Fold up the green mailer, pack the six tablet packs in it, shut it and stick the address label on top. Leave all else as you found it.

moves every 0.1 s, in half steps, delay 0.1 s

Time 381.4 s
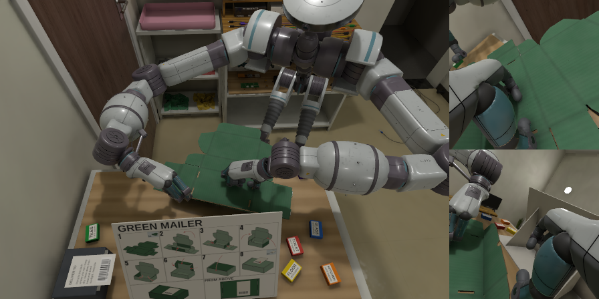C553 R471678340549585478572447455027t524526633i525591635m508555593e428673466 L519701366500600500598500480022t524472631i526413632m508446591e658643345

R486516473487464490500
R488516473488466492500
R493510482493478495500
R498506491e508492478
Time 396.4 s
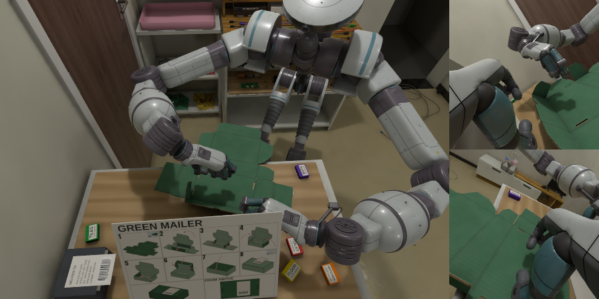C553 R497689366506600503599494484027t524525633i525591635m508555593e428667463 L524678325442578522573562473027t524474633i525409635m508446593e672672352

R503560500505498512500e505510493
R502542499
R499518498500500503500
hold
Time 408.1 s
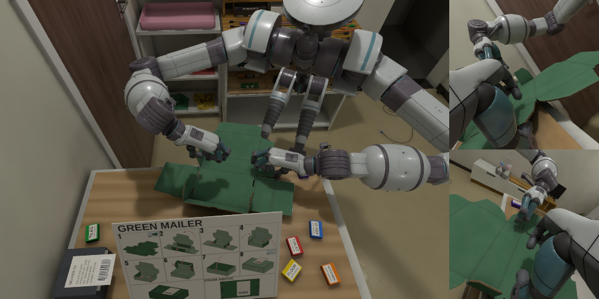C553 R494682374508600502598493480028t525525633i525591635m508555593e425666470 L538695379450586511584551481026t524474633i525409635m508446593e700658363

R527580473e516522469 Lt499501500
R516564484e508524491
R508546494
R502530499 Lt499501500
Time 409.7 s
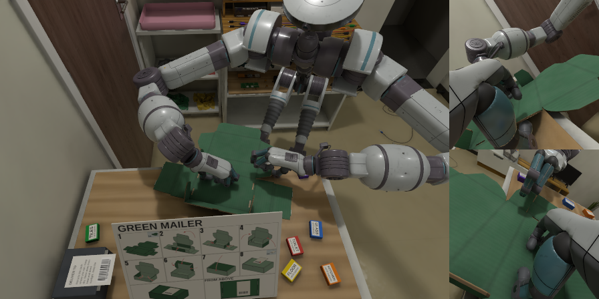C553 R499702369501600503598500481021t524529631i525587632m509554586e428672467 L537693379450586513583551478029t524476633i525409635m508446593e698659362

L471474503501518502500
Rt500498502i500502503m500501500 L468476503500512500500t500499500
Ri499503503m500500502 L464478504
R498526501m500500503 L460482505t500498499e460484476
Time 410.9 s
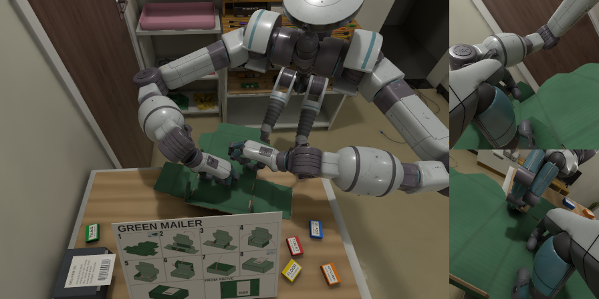C553 R499702369501600503598500481022t524528631i526587632m509555591e428672467 L517691384452586517581551471027t524474633i525409635m508446593e676660351

Ri499504503 L489520499
Rm500500501 L515496493
L538472487
L554456481e556486521
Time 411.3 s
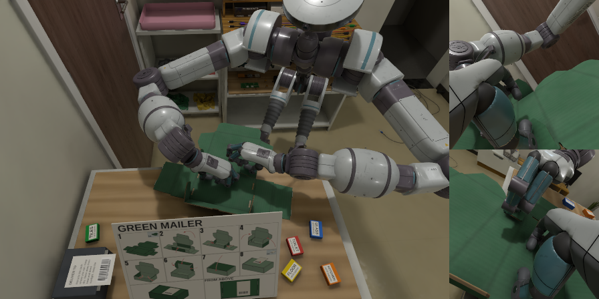C553 R499702369501600503598500481022t525528631i525587632m509555591e428672467 L519691383451586517581551471027t524474633i525409635m508446593e679660352

L554454481e556480521
L553452480e553482524
R497518500 L552454472502502499500e550486523
R498484501 L559466449e554496528
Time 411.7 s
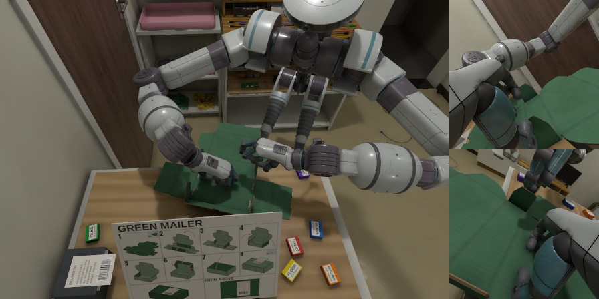C553 R499702369501600503598500481022t525528631i525587632m509555592e428672467 L530681379451586517581552471027t524474633i525409635m508446593e690657357

R501444504 L567482424502500499500
R512418524499500498500e489464506 L574490408502498499500
R526422551499502496500m500500501e485468526 L577494408
R536450579497504490500e479484559 L573500409499498498500
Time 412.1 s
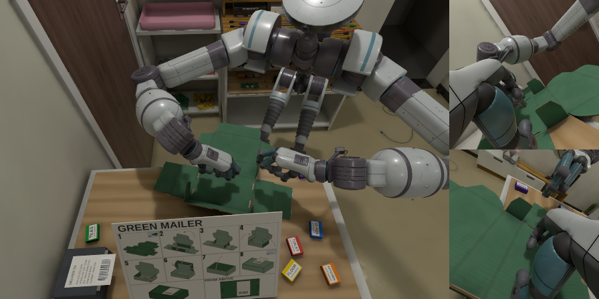C553 R502689373502600502598499480026t524526633i525591635m509555592e426667468 L545678362451586517581552472027t524474633i525409635m508446593e701658364

R541478591496506483500m500500501e476502587 L567516411
R542496598493508479500e477508604 L556552423500496497500
R544502598494508477500e479506613 L542576437
R540514599494508477500e484502622 L523564465500498497500
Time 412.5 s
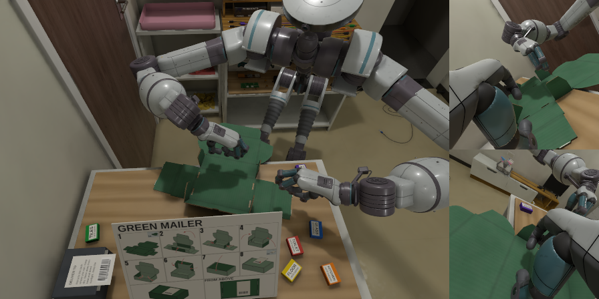C553 R510686392513599497596487476026t524526633i525591635m509554593e421667487 L556686347451586516582551473027t524474633i525409635m508446593e707662369

R535528599494508477500e488496634 L509528485
R523544597494510477500
R518554591495508478500
R510552556496506485500
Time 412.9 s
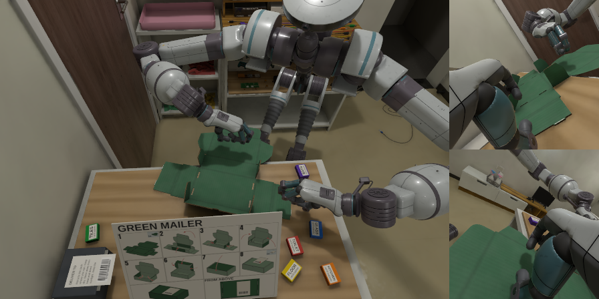C553 R517695412528596491591471471026t524526633i525591635m509555593e420665514 L557689345452586515582550473027t524474633i525409635m508446593e707662369

R505544522
R501532502500500497500
R500526500 L499504498
R499520498 L498512501
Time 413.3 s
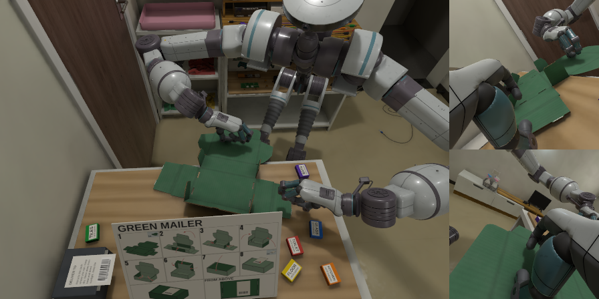C553 R517700413530595490590469471026t525526633i525591635m509555593e421665519 L557689345452586515582550474027t524474633i525409635m508446593e707662369

R500520500 L498522501
R500520500 L498530501
R500520500 L497528500
L498518501
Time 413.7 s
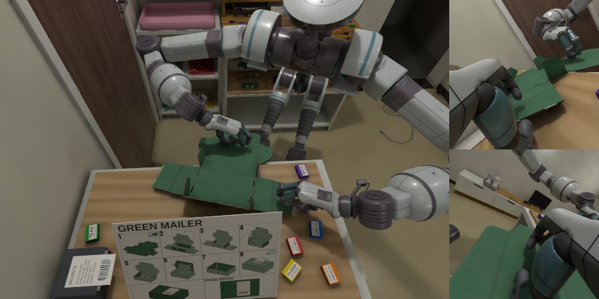C553 R517704413530595490590469471026t525526633i525591635m509555593e421666519 L557694345452586515582550474027t524474633i525409635m508446593e707664369

R500506500
Lt500501500
L500502500
Lt500501501
L491502502
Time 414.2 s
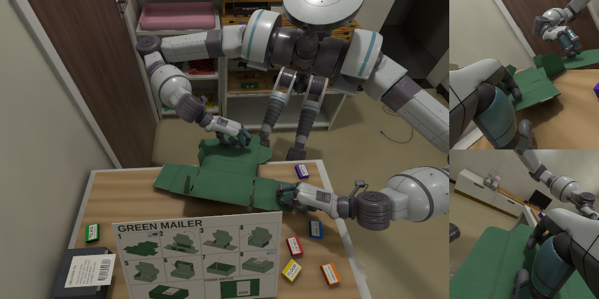C553 R517705413530595490590469471026t525526633i525591635m509555593e421667519 L557695345452587515582550473027t524474633i525409635m508446593e707665369

L475502505
L459502507
L454502510e468502477
R500492500 L462502508
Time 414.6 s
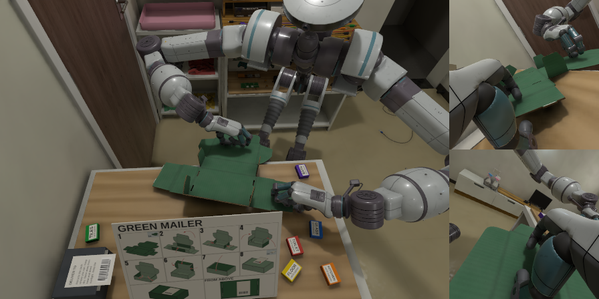C553 R517705413530595490590469471026t525526633i525591635m509555593e421667519 L550695347453587515583550473028t524475634i525409635m508446593e702665366

R500476500
R500460500e498484494 Lt500500499
R500452500e496482495 L501502502
R495446488505498503500e496492470
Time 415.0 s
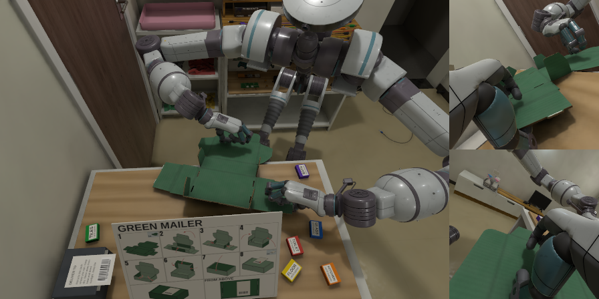C553 R517698413529595490590469471026t525526633i525591635m509555593e421664519 L548695347453587515583550473027t524475633i525409635m508446593e701665365

R489440468512492508500e496508426 Lt501500500
R478448438517488512500e498520385
R470472416520488512500e506526363
R464490403521488513500e514524356
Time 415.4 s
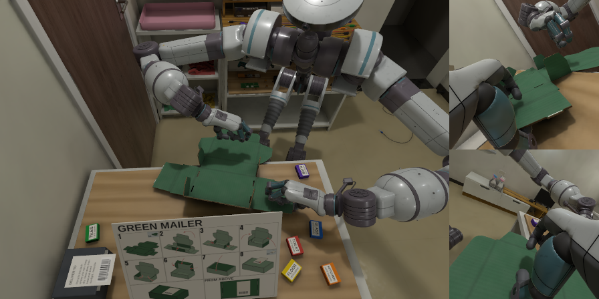C553 R513689404524597501594477474026t525526633i525591635m509555593e420667500 L548695347453587515583550473027t524474633i525409635m508446593e701665365

R461496400521488516500e520514357
R462496397521486516500e525504360
R462496397520486515500e532496362
R464506400520488515500e537492371 Lt501501501
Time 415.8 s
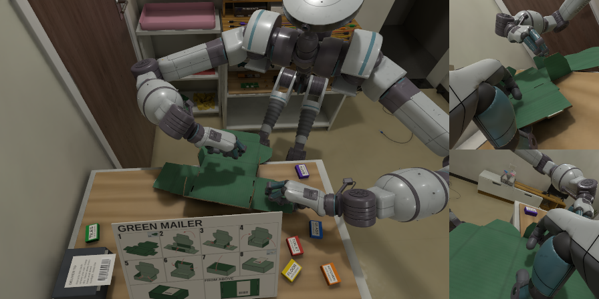C553 R505688385514597517597489480026t525526633i525591635m509555593e425669473 L548695347453587515583550473027t524474633i525409635m508446593e701665365

R468526405520488518500e541494380
R477544418517490514500e539500403
R485552437
R489548462502498506500
